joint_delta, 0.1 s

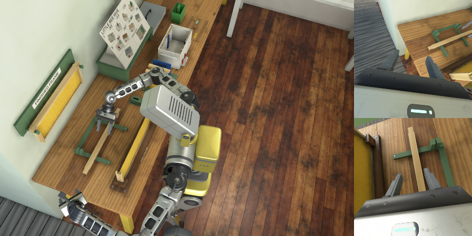R joints 67 47 -81 84 -70 53 -57, 511 -134 115, 11 65 -75, 98 -17 -1, 56. L joints 92 73 -98 95 -65 41 -35, 540 304 239, 53 -52 -67, -70 -72 0, 70. Torso joints 439. Base. Camera 46 740 1781, 3 -53 -85, -99 -16 6

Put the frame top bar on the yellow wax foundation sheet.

R468464504427507489444500 L500500500500501500499500 B500500500
